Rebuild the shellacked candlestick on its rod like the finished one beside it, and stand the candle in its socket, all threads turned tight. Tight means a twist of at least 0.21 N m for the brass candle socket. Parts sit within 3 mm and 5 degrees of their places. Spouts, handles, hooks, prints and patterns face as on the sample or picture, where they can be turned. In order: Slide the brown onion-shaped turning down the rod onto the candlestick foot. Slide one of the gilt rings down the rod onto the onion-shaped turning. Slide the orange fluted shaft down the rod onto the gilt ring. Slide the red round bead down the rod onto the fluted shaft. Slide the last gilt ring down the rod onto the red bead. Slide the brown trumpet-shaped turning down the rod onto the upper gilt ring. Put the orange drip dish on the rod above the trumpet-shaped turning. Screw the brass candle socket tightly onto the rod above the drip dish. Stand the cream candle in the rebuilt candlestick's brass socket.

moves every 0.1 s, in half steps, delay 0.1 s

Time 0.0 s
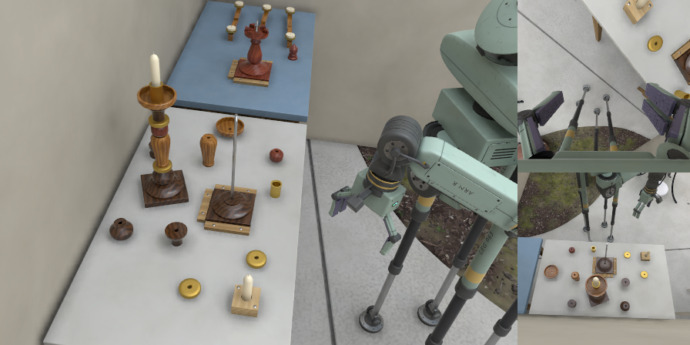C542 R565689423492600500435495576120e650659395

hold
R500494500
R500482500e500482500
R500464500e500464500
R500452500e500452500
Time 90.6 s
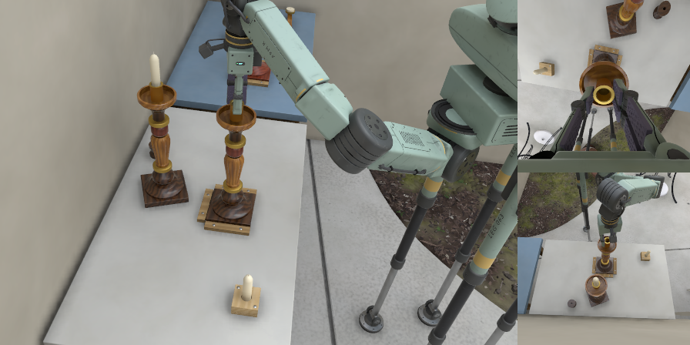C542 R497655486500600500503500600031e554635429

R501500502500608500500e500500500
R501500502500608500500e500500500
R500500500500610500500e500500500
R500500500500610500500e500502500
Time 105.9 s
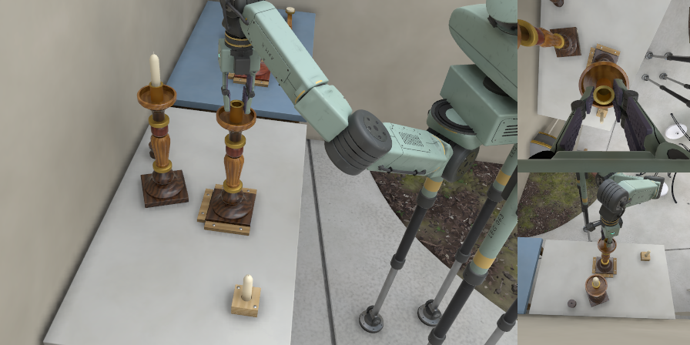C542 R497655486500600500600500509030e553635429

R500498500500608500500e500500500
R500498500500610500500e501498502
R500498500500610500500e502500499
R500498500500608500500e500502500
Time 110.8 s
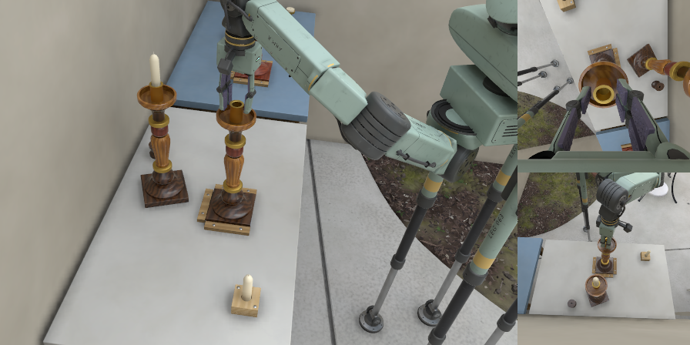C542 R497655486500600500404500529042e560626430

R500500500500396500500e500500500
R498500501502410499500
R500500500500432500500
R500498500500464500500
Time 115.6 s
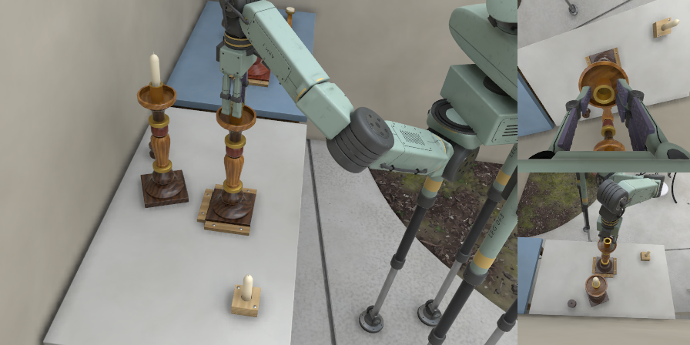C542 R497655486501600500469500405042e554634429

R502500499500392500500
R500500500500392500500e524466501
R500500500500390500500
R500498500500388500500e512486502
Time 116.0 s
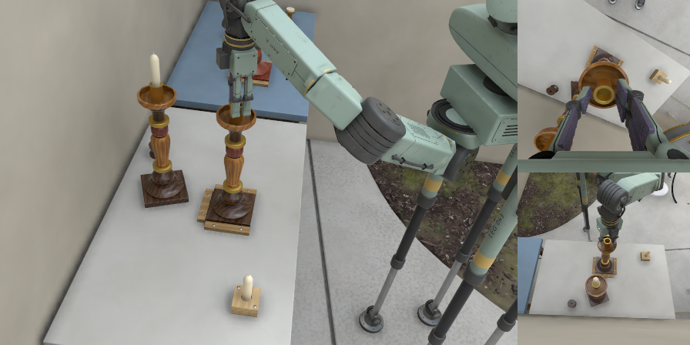C542 R497656486500600500546500411042e558628429

R500500500500390500500
R500502500500390500500e497506499
R500500500500392500500
R500500500500392500500e497506497
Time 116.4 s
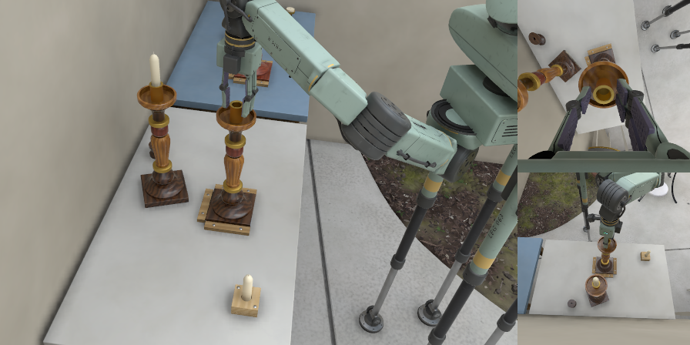C542 R497655486500600500595500470042e560626430

R499498498500392500500
R500500500500390500500e497506497
R500500500500392500500
R501500502500392500500e497506499
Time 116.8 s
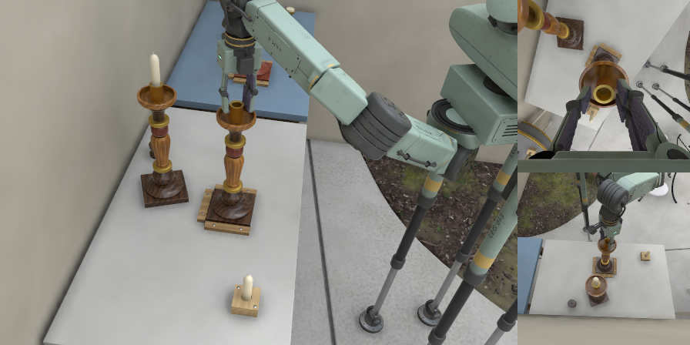C542 R497655486500600500589500546042e560625430

R500500500500390500500e500500500
R500500500500390500500e496508500
R499500498500388500500
R500500500500392500500e498504501
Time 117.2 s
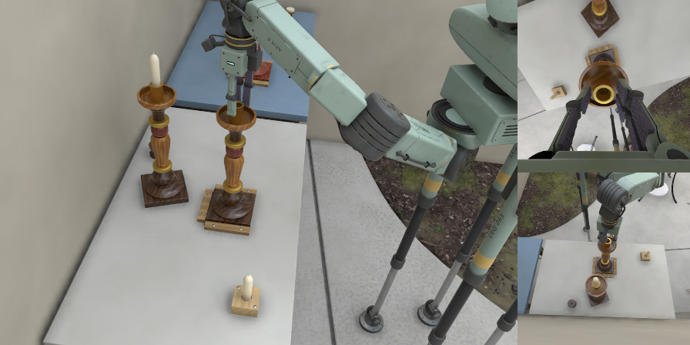C542 R497655486500600500530500595042e559626430

R500500500500390500500e500500500
R501500502500392500500e496506500
R500500500500392500500
R500500500500390500500e497504499
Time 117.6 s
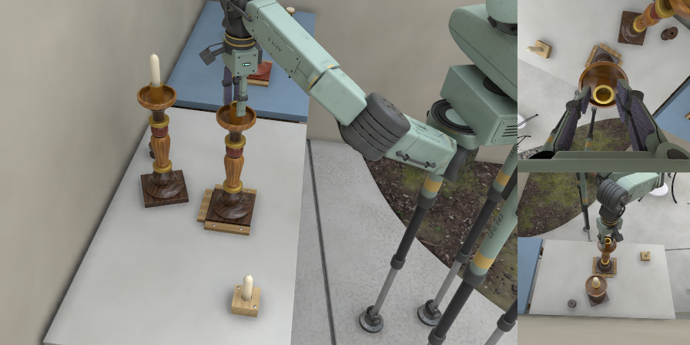C542 R497655486500600500454500589042e559626430

R500500500500390500500e500500500
R500500500500390500500e496506500
R500500500500392500500e503496501
R500500500500392500500
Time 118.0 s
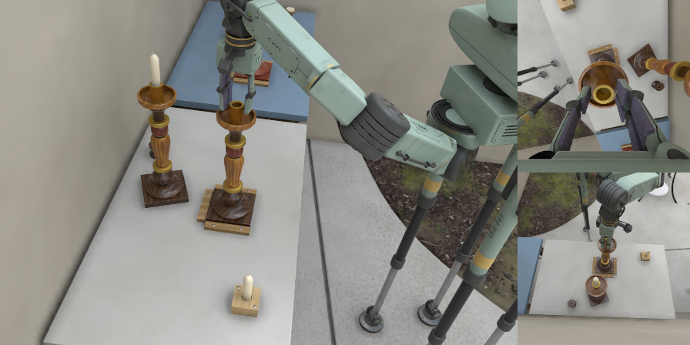C542 R497655486500600500404500529042e559626430

R500500500500396500500e510486502
R500498500500412500500e500500500
R500500500502434499500
R500500500502464499500
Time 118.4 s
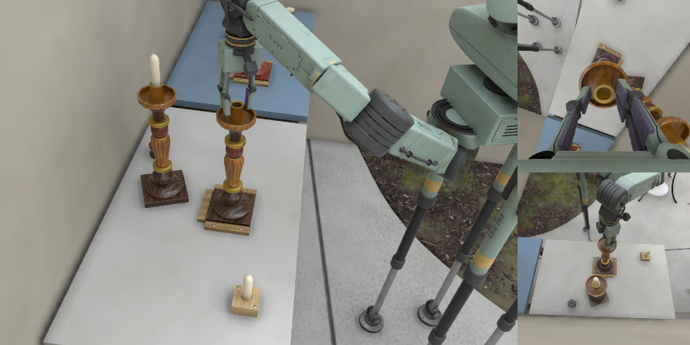C542 R497655486500600500408500462042e561624430

R500500500500486500500
hold
hold
hold
hold
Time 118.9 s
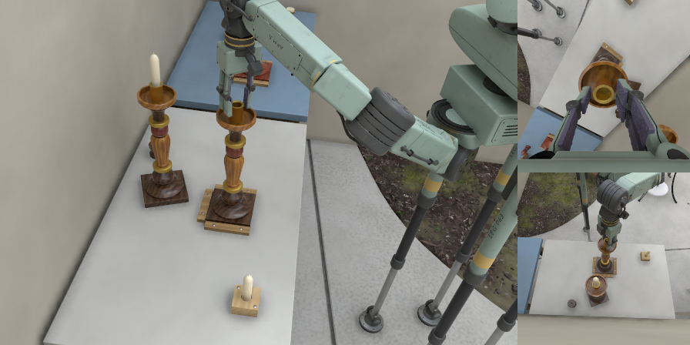C542 R497655486500600500412500452042e561623430

hold
R502502499
hold
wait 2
R500500500500512500481
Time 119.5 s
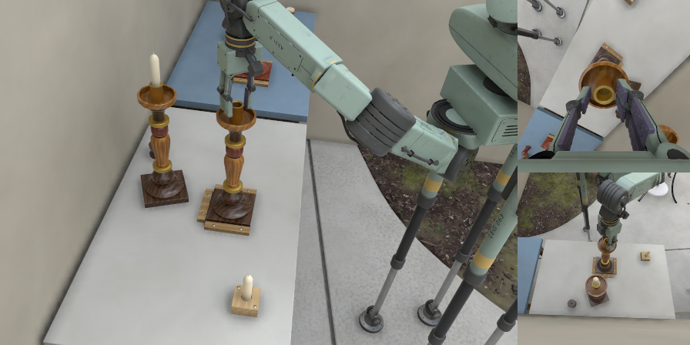C542 R497656486500600500412500452042e561623430

R500500500500528500500
R500500500500562500500
R498500501500592500500
R499500503500604500500
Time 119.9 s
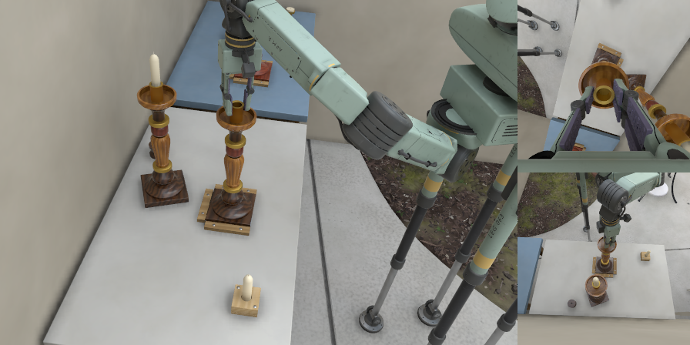C542 R497656486500600500402500481031e560625430

R501500502500608500500e478532499
R501500502500610500500
R500500500500608500500
R501500502500608500500
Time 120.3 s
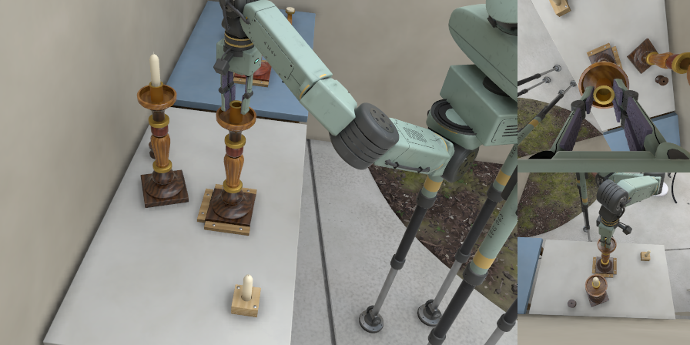C542 R496656486500600500417500555031e556631429

R503500501500610500500
R503500501500612500500e493514499
R500500500500610500500e499504498
R500500500500608500500e502498499
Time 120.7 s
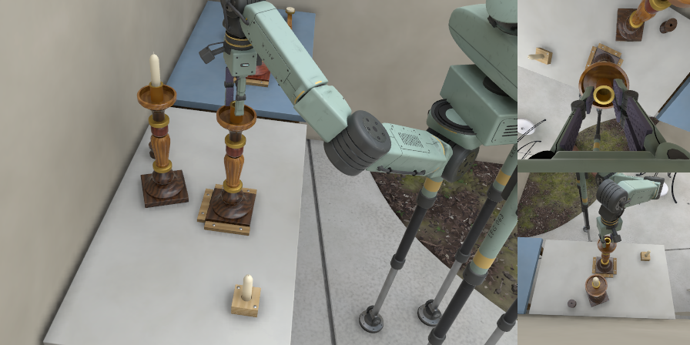C542 R497656486500600500481500598031e553636429

R500500500500608500500e502500499
R502500499500608500500e501502497
R502500499500610500500e500498500
R500500500500608500500e500500500
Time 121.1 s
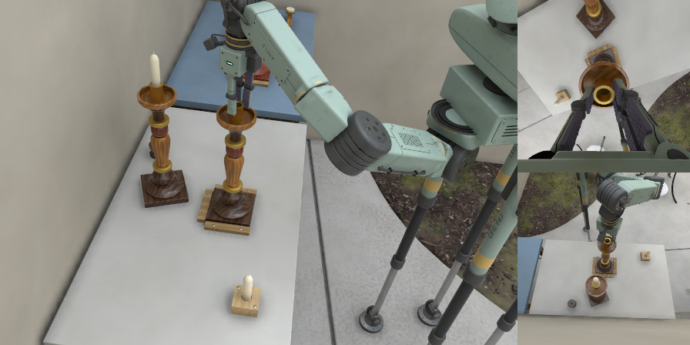C542 R497656486499600500556501583031e553636429

R500500500500610500500e498502501
R500500500500610500500e498500501
R502500499500612500500e500498500
R502500499500612500500e500500500
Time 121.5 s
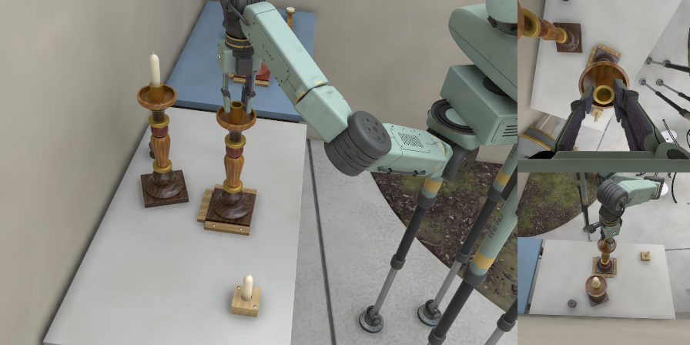C542 R497656486500600500598500519031e553636429

R500498500500608500500e498500501
R500498500500590500500
R500498500500570500500e499500503
R500498500500546500500
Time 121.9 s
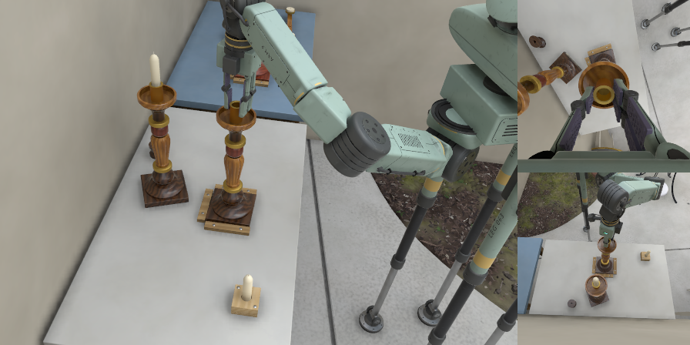C542 R497656486500600501588500453031e553636429

R500498500500528500500
R500498500500518500500
R500498500498516501500e503492501
hold
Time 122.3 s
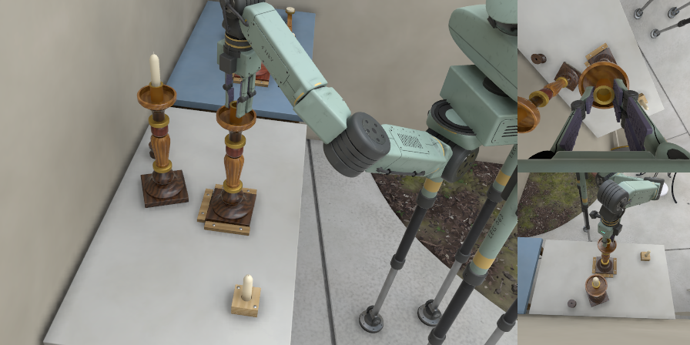C542 R497656486500600501578500437031e553636429

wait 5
R500496500
hold
hold
R500496500500512500500
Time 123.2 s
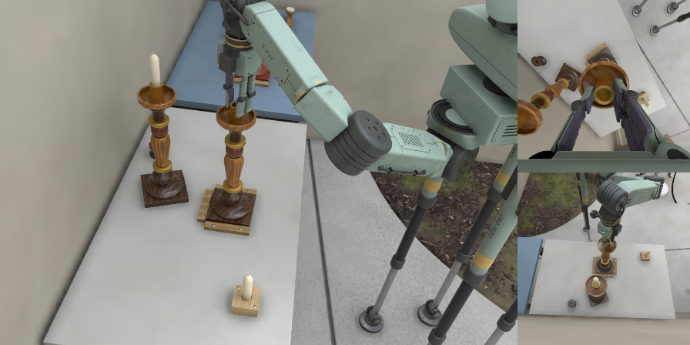C542 R496656486500600500576500435031e553635429

R500496500500526500500
R500496500500544500500e500500500
R501498502500556500500e503494501
R502498499500564500500
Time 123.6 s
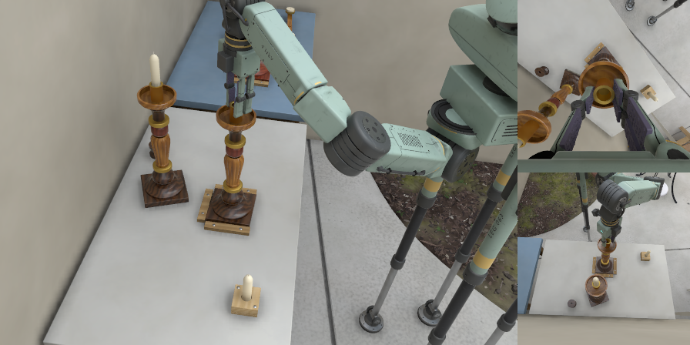C542 R496656486500600500561500420031e553636429

R500498500500566500500e500500500
R500498500500564500500
R500498500500560500500e501496502
R500498500500542500500
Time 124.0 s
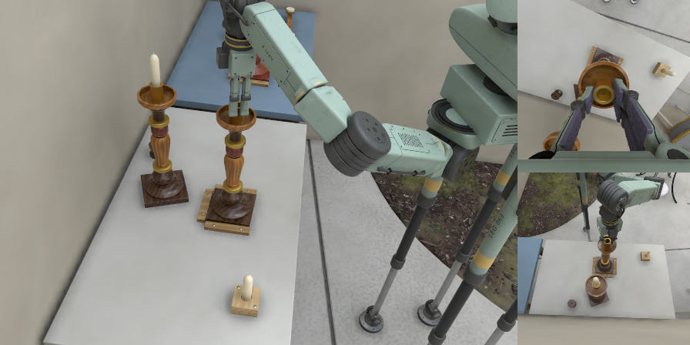C542 R497656486500600500520500402031e553636429

R500498500500526500500
R500498500500518500500
R500498500500516500500
hold
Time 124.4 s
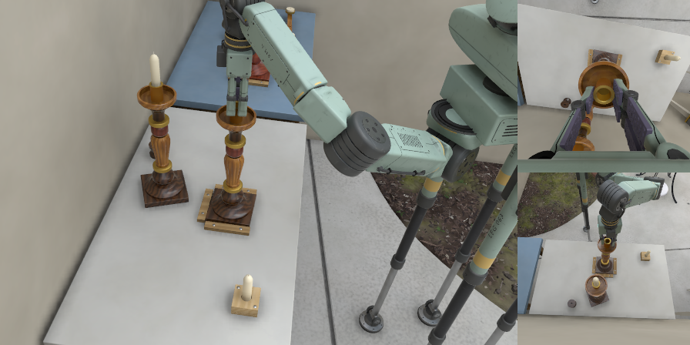C542 R496656486500600500502500400031e553636429

hold
hold
R500498500500502500522
hold
hold
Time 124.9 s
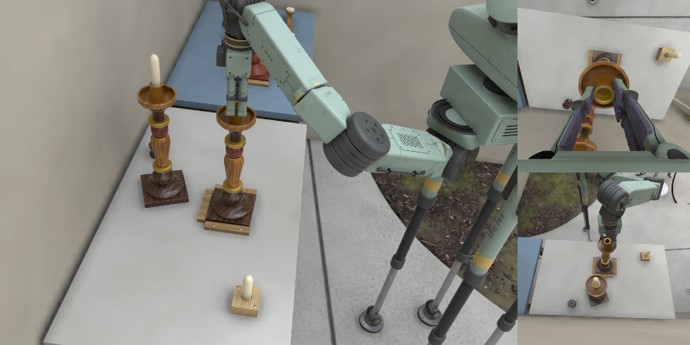C542 R496656486500600500500500400031e553636429

R500500500500502500500
hold
hold
R500500500500494500500
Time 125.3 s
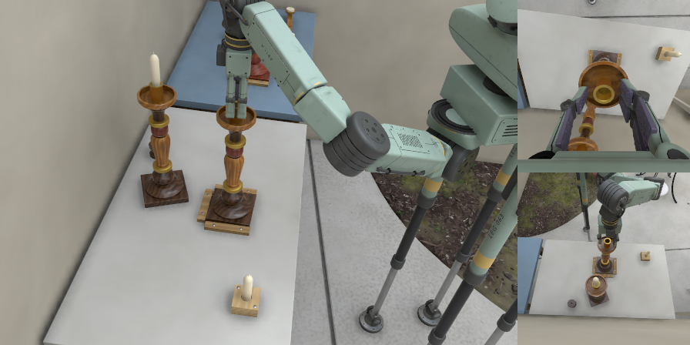C542 R496656486500600500499500400053e553636429

R500500500500482500500
R500500500500456500500e511482500
R500500500500424500500
R502498499500400500500
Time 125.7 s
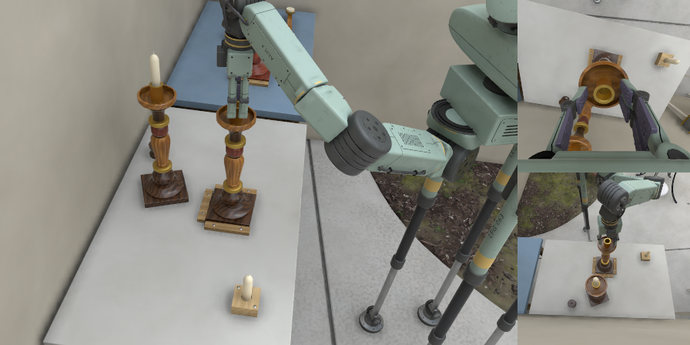C542 R496656486500600500514500401053e554635429

R500498500500392500500
R500500500500388500500
R500500500500390500500
R500500500500392500500
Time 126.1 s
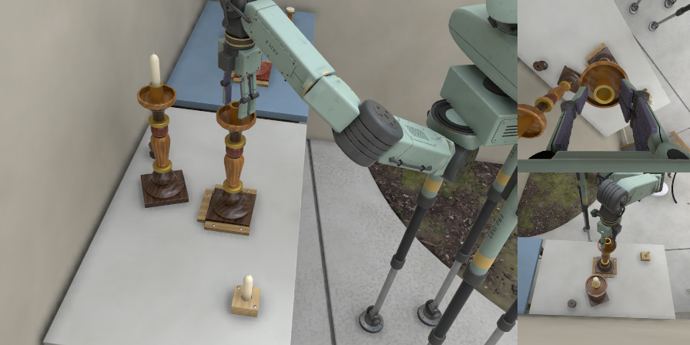C542 R497656486500600500578500437053e558629429

R500500500500390500500e506490499
R500500500500390500500e499502498
R500500500500390500500e499504498
R499500498500400500500
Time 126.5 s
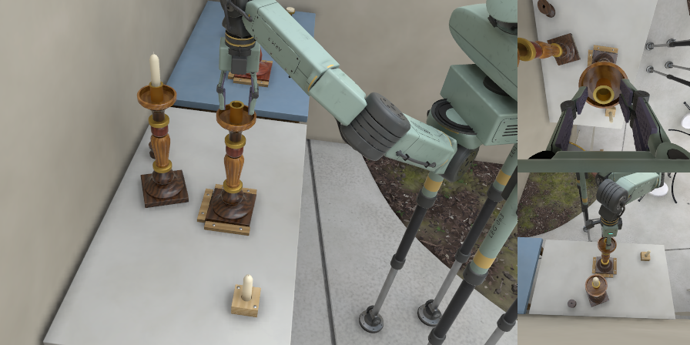C542 R497656486500600500599500511053e559626430

R500498500501420502500e499502498
R500500500500448500500e494512496
R500502500500478500500
R500500500500494500500
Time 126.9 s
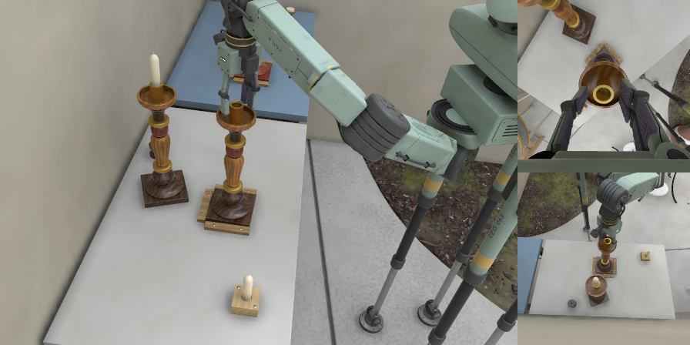C542 R497655486500600500577500564053e559627429

hold
hold
R500488500
R500472496501500502500
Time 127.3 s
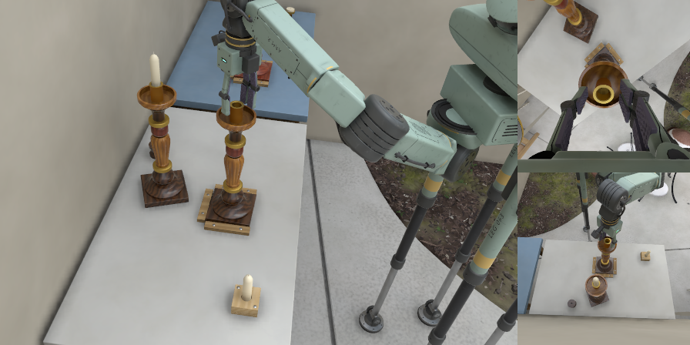C542 R497655486500600500575500566053e559627429

R507458475507492506500
R513454449514484512500
R523472421518478516500
R529498405517474519500
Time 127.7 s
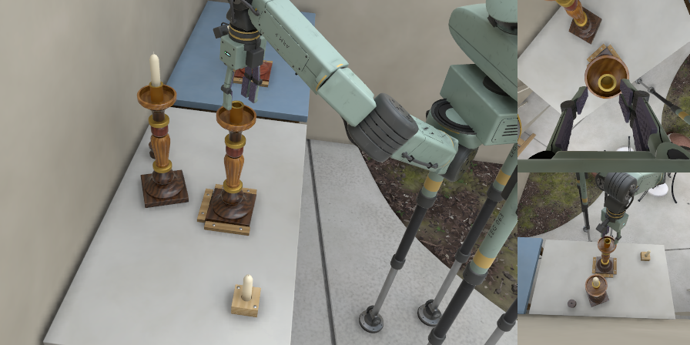C542 R498648481495600504572500570053e564625426

R532526402517472519500
R532544406515474520488
R530556411514474518500
R527564415512474519500
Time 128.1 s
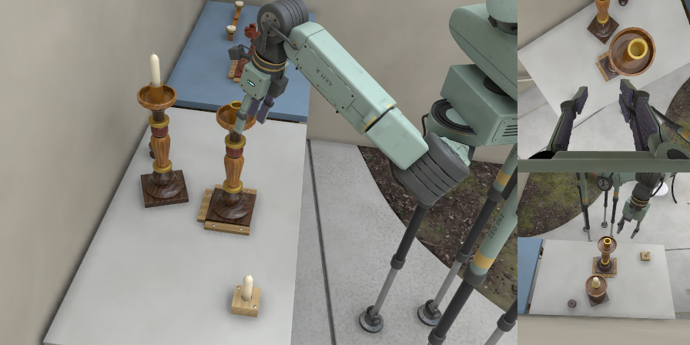C542 R504652462479597514557501582053e583632405

R525570422510476519500
R524576424510476519500e592582446
R521580428509476520500e588588456
R520584430509474520500e593584467
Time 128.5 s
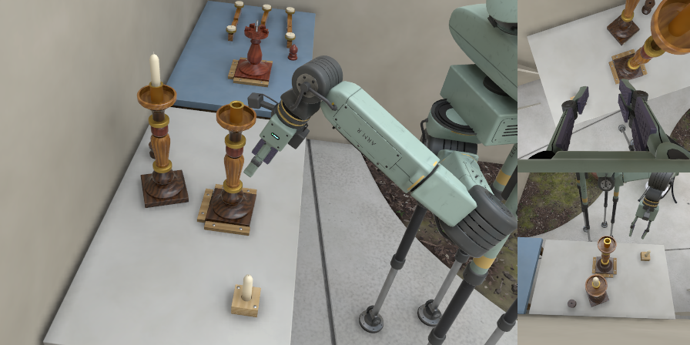C542 R510666445462591516541500591047e603647391

R519584433506476519500e592584476
R519588433507476521500e596588485
R516590435505474522500e589592495
R512588436505474522500
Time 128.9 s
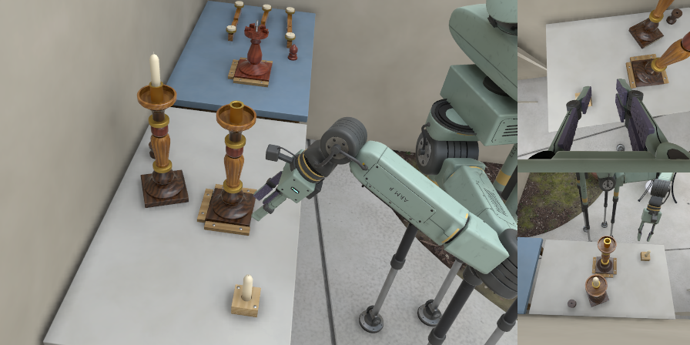C542 R514684430446583513523500597041e623666385

R509590440503476523500
R504586444500476522500
R501574456500478520500
R497562467501482517500
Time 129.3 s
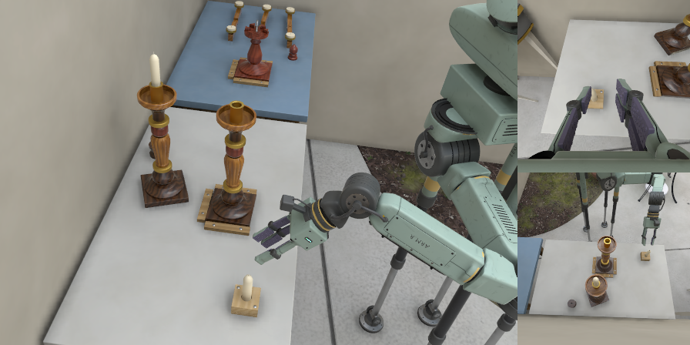C542 R516703417432573504505500600041e639686388

R493544479500488511500
R493528490499494507500
R496512495
R499504498
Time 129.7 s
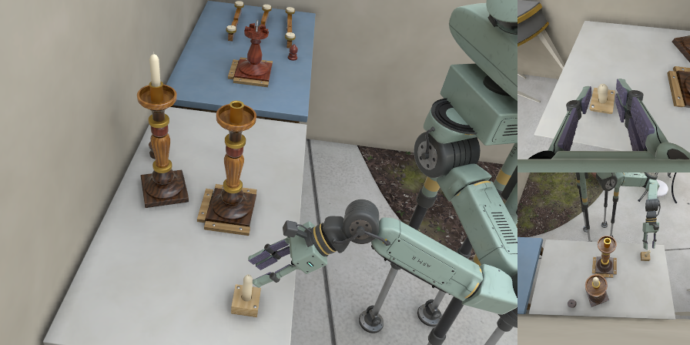C542 R515713413425566497496500600041e645697391

hold
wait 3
R500502500
hold
hold
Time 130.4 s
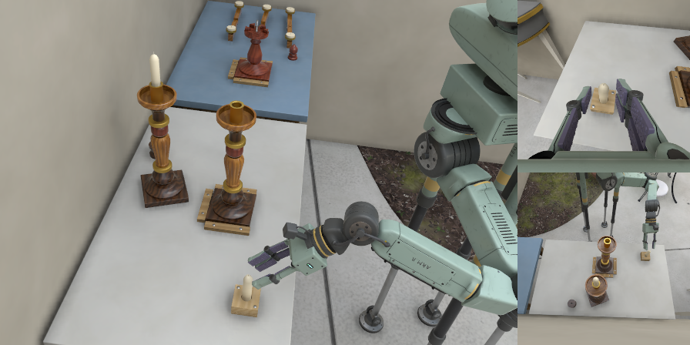C542 R515713412425566497496500600041e645698392

hold
R496510500
R489522500
R483536501
R480544500
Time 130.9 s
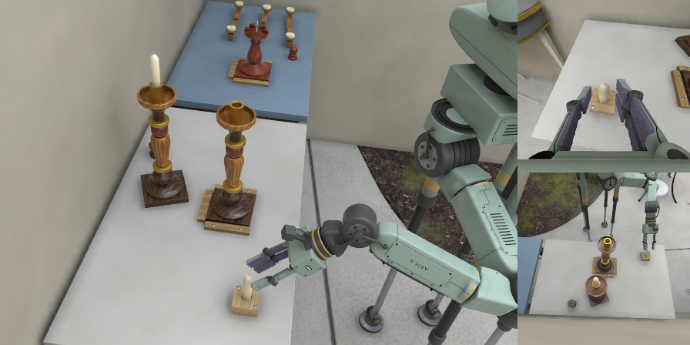C542 R514716412425566497496500600041e644699392

R482542499500498500500
R484534498
R489524500
R494516501
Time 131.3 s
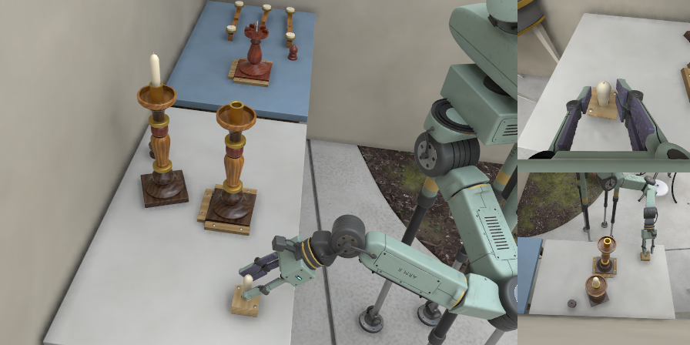C542 R510724412425566496495500600041e641704393

R497508499
hold
hold
R500500500500500500469
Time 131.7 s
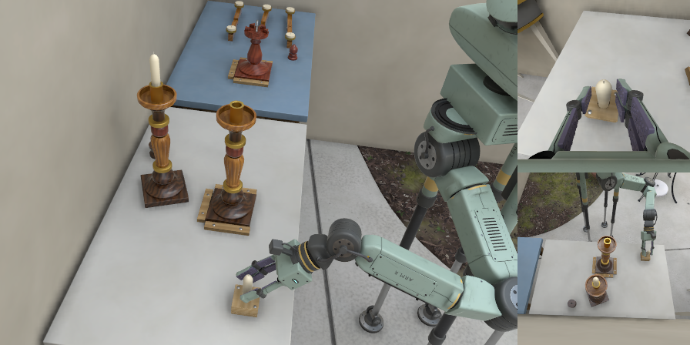C542 R509726412425566496495500600041e641705393

hold
hold
hold
hold
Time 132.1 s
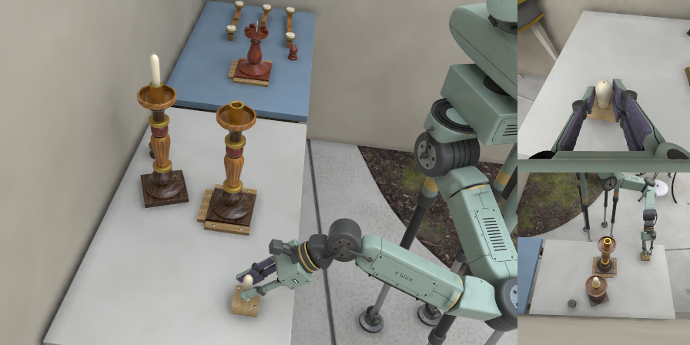C542 R509726412425566496495500600024e641705393

hold
hold
hold
hold
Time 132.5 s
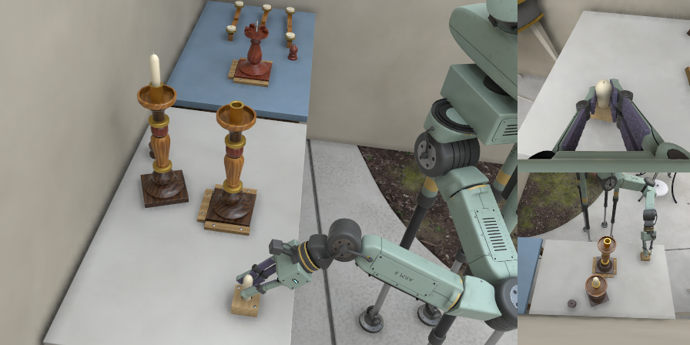C542 R509726412425566497495500600019e641705393

hold
R500486500
R500470500
R500444504
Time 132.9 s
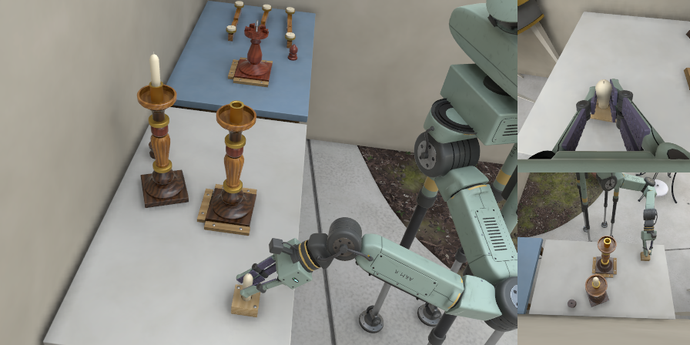C542 R509724412425566497495500600019e641705393

R498420512500502500500
R495406528e472438475
R493404544500502500500
R491402556500502500500
